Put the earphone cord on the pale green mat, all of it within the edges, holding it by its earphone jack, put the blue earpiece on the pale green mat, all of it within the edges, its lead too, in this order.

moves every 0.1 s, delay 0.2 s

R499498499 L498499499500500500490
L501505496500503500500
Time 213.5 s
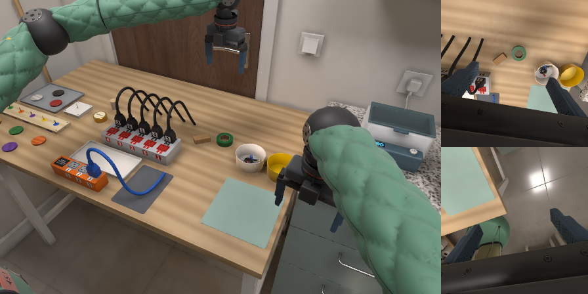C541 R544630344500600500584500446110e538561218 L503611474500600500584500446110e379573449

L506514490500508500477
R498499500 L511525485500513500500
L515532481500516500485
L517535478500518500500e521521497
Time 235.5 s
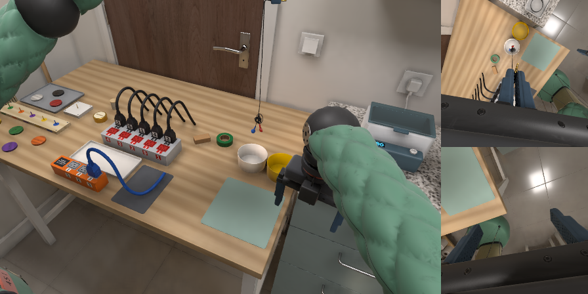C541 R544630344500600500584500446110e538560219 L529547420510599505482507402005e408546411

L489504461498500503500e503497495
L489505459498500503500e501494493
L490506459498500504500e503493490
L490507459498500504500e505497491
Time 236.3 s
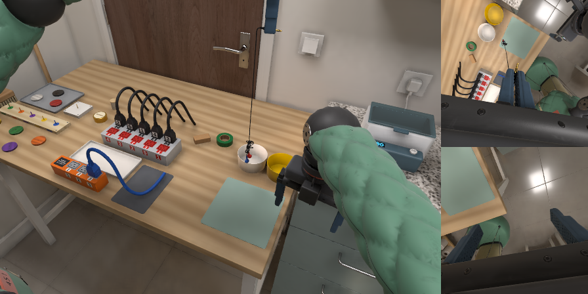C541 R544630344500600500584500446110e538560219 L522552388501600501482501402005e404540409

hold
hold
hold
hold
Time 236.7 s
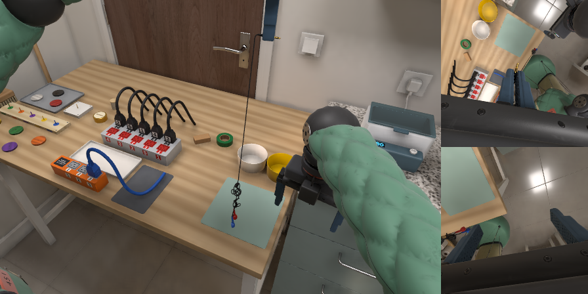C541 R544630344500600500584500446110e538560219 L521552385500600500482500402005e404540409

hold
hold
hold
hold
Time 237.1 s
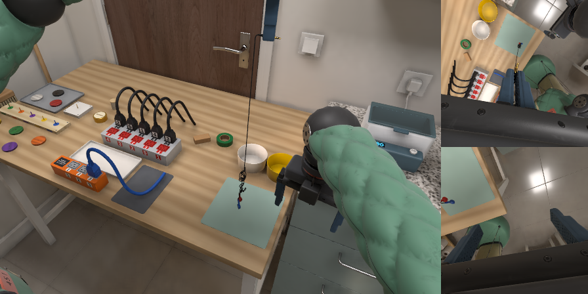C541 R544630344500600500584500446110e538560219 L521552385500600500482500402005e404540409

hold
hold
hold
hold
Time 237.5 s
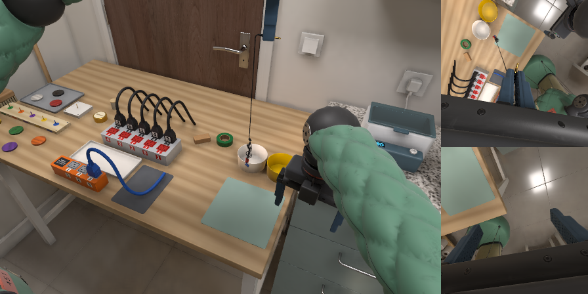C541 R544630344500600500584500446110e538560219 L521552385500600500482500402005e404540409

hold
hold
hold
hold
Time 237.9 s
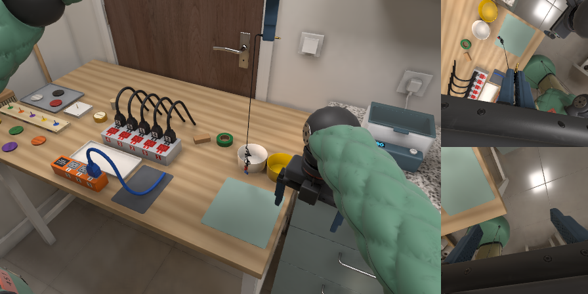C541 R544630344500600500584500446110e538560219 L521552385500600500482500402005e404540409

hold
hold
hold
hold
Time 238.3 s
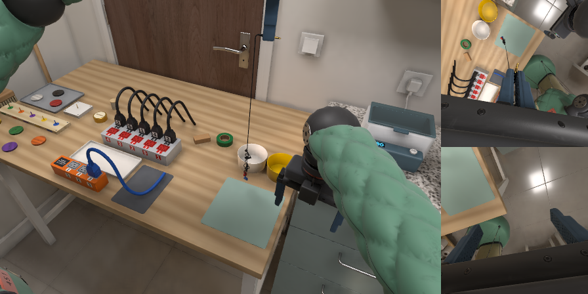C541 R544630344500600500584500446110e538560219 L521552385500600500482500402005e404540409

hold
hold
hold
hold
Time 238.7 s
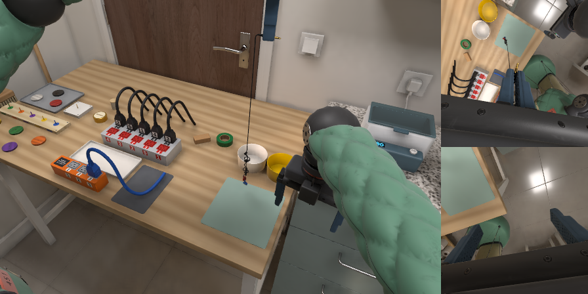C541 R544630344500600500584500446110e538560219 L521552385500600500482500402005e404540409

hold
hold
hold
hold
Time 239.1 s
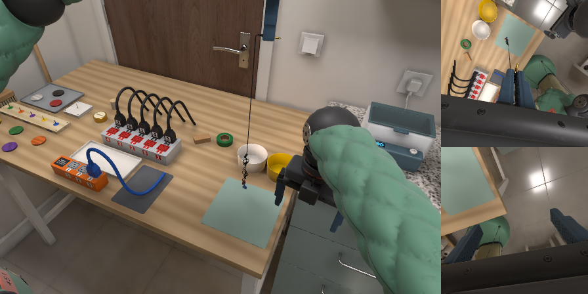C541 R544630344500600500584500446110e538560219 L521552385500600500482500402005e404540409

hold
hold
hold
hold
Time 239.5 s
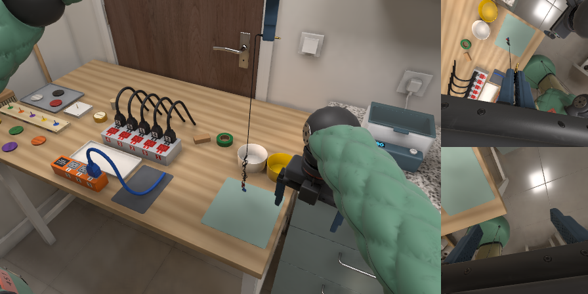C541 R544630344500600500584500446110e538560219 L521552385500600500482500402005e404540409

hold
hold
hold
hold
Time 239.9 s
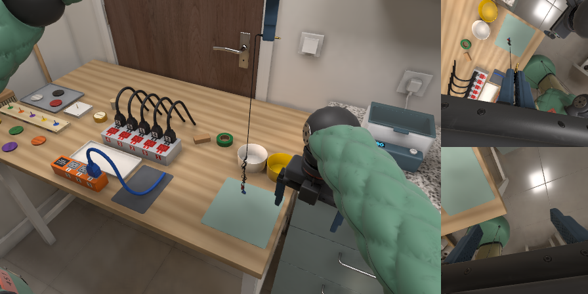C541 R544630344500600500584500446110e538560219 L521552385500600500482500402005e404540409

hold
hold
hold
hold
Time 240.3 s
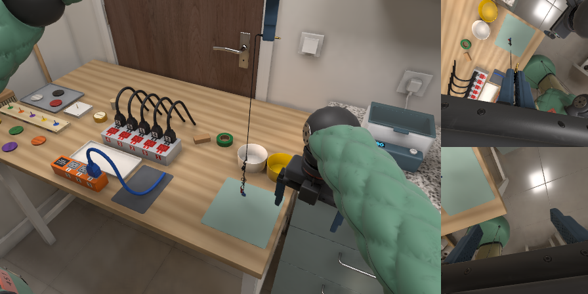C541 R544630344500600500584500446110e538560219 L521552385500600500482500402005e404540409

hold
hold
hold
hold
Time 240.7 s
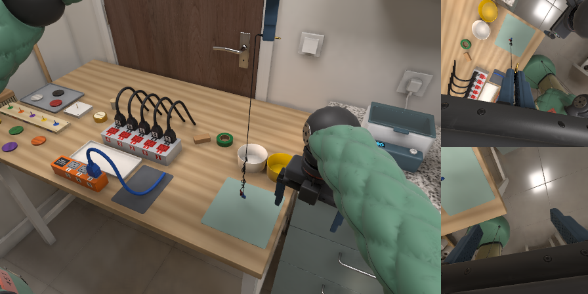C541 R544630344500600500584500446110e538560219 L521552385500600500482500402005e404540409

hold
hold
hold
hold
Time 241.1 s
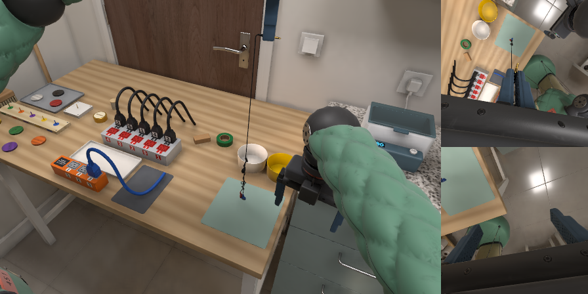C541 R544630344500600500584500446110e538560219 L521552385500600500482500402005e404540409

hold
hold
hold
hold
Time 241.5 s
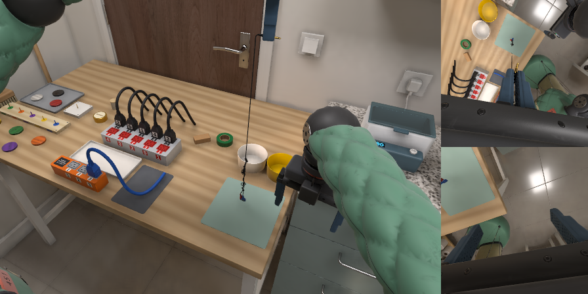C541 R544630344500600500584500446110e538560219 L521552385500600500482500402005e404540409

hold
hold
hold
hold
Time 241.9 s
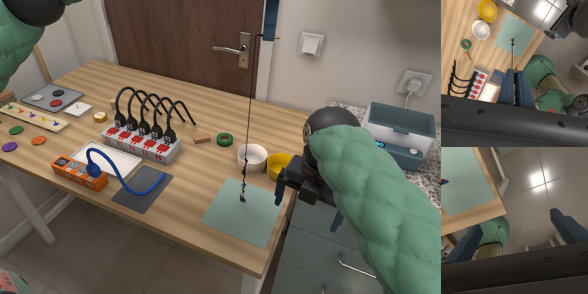C541 R544630344500600500584500446110e538560219 L521552385500600500482500402005e404540409

hold
hold
hold
hold
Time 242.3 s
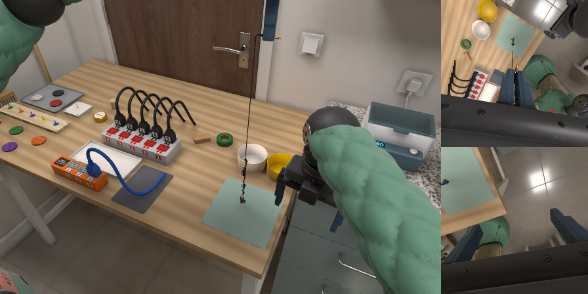C541 R544630344500600500584500446110e538560219 L521552385500600500482500402005e404540409

hold
hold
hold
hold
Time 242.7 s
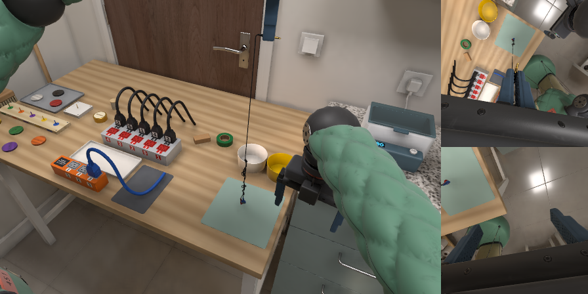C541 R544630344500600500584500446110e538560219 L521552385500600500482500402005e404540409

hold
hold
hold
hold
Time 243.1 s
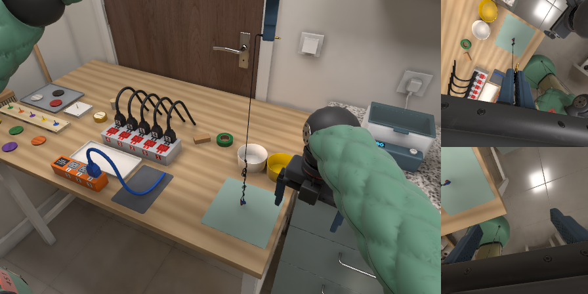C541 R544630344500600500584500446110e538560219 L521552385500600500482500402005e404540409

hold
hold
hold
hold
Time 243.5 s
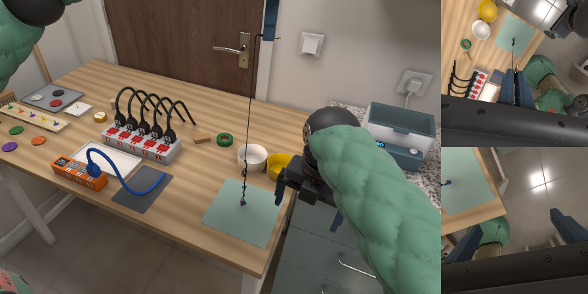C541 R544630344500600500584500446110e538560219 L521552385500600500482500402005e404540409

L498508499
L498519499
L498528500
L498533501e504516512
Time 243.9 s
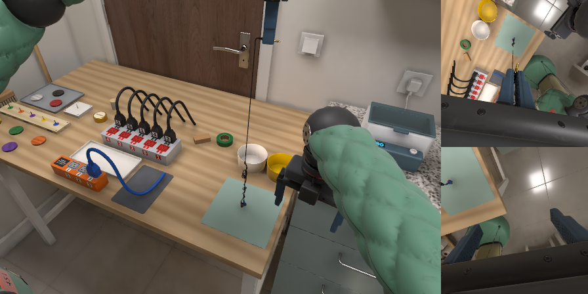C541 R544630344500600500584500446110e538560219 L521557385500600500482500402005e404542411

L498537500e504517512
L498536499e505518512
L498537499e505519512
L498537499e506520512
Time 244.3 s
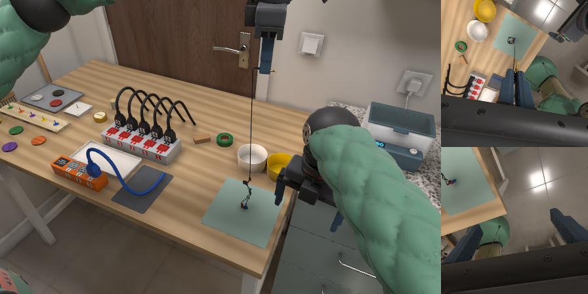C541 R544630344500600500584500446110e538560219 L521573385500600500482500402005e402547418

L498537499e507520511
L499538500e507520510
L499538500e507520509
L498537500e507521509
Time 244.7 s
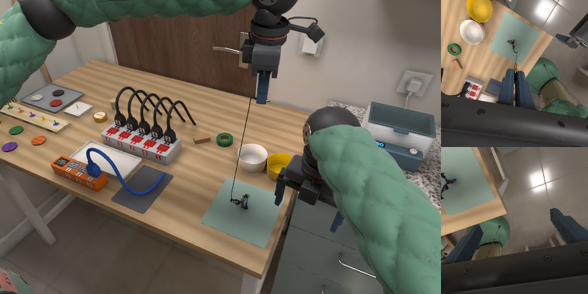C541 R544630344500600500584500446110e538560219 L521590385500600500482500402005e402554423

L498537499e507521509
L498538500e508521508
L498538500e508522508
L498537499e508522507
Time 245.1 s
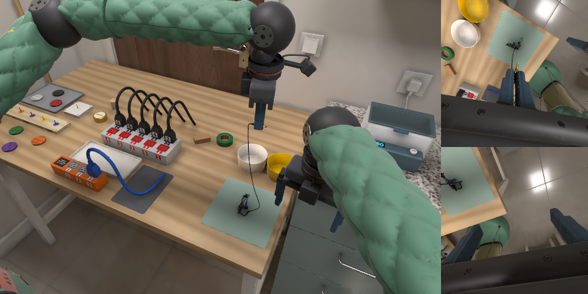C541 R544630344500600500584500446110e538560219 L521607385500600500482500402005e402561428

L499537499e509522506
L500536499e509522505
L500537499e511523504
L501537500e511522503
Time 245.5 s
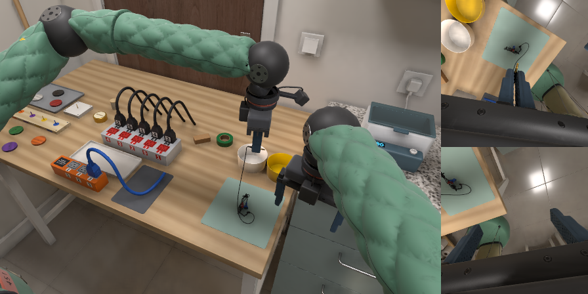C541 R544630344500600500584500446110e538560218 L522625385500600500482500402005e404568432

L503536499e512523502
L504536499e513523501
L505537498e515524499
L507536498e515524498
